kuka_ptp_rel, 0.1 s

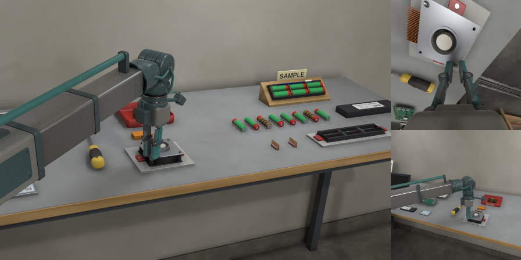R joints -38 94 151 151 0 -95 -168, 645 471 849, 0 0 -100, 44 -90 0, 14. Torso joints 527. Camera 193 -714 1501, 39 82 -42, 91 -40 7

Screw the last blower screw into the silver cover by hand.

; hold
